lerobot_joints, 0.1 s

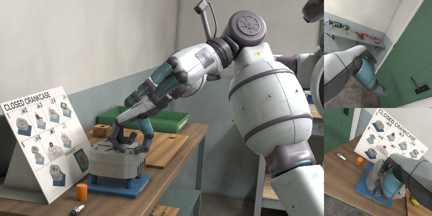R joints 114 19 -92 110 50 -89 91, 674 130 980, -1 0 -100, 100 1 -1, 9, tips 24 37 133, 26 80 135, 9 54 93. L joints 36 56 33 139 25 -115 108, 532 591 1231, 79 4 -61, 9 -100 4, 68, tips 21 2 153, 21 -118 155, 9 -54 93. Torso joints 442. Base. Camera 272 1553 1380, 21 -96 -17, -97 -23 7
{"right_j1.pos": 114.4, "right_j2.pos": 19.2, "right_j3.pos": -92.2, "right_j4.pos": 110.3, "right_j5.pos": 50.4, "right_j6.pos": -88.8, "right_j7.pos": 91.4, "right_grip.pos": 8, "right_thumb_x.pos": 24.0, "right_thumb_y.pos": 37.3, "right_thumb_z.pos": 133.3, "right_index_x.pos": 26.3, "right_index_y.pos": 79.7, "right_index_z.pos": 135.0, "right_middle_x.pos": 8.5, "right_middle_y.pos": 54.5, "right_middle_z.pos": 92.9, "left_j1.pos": 36.1, "left_j2.pos": 55.6, "left_j3.pos": 33.3, "left_j4.pos": 138.7, "left_j5.pos": 24.8, "left_j6.pos": -114.9, "left_j7.pos": 108.2, "left_grip.pos": 57, "left_thumb_x.pos": 21.2, "left_thumb_y.pos": 2.4, "left_thumb_z.pos": 153.4, "left_index_x.pos": 21.1, "left_index_y.pos": -118.2, "left_index_z.pos": 154.5, "left_middle_x.pos": 8.8, "left_middle_y.pos": -53.9, "left_middle_z.pos": 92.9, "t1.pos": 441.6, "forward.pos": 0.0, "left.pos": 0.0, "turn_left.pos": 0.0}

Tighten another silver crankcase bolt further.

{"right_j1.pos": 114.7, "right_j2.pos": 24.5, "right_j3.pos": -92.4, "right_j4.pos": 111.4, "right_j5.pos": 53.0, "right_j6.pos": -71.6, "right_j7.pos": 69.2, "right_grip.pos": 8, "right_thumb_x.pos": 23.9, "right_thumb_y.pos": 37.5, "right_thumb_z.pos": 133.2, "right_index_x.pos": 26.2, "right_index_y.pos": 79.7, "right_index_z.pos": 135.0, "right_middle_x.pos": 8.5, "right_middle_y.pos": 54.6, "right_middle_z.pos": 93.1, "left_j1.pos": 36.1, "left_j2.pos": 55.6, "left_j3.pos": 33.3, "left_j4.pos": 138.6, "left_j5.pos": 24.8, "left_j6.pos": -114.9, "left_j7.pos": 108.2, "left_grip.pos": 57, "left_thumb_x.pos": 21.2, "left_thumb_y.pos": 1.5, "left_thumb_z.pos": 153.4, "left_index_x.pos": 21.2, "left_index_y.pos": -117.8, "left_index_z.pos": 154.2, "left_middle_x.pos": 8.8, "left_middle_y.pos": -53.9, "left_middle_z.pos": 93.0, "t1.pos": 441.5, "forward.pos": 0.0, "left.pos": 0.0, "turn_left.pos": 0.0}
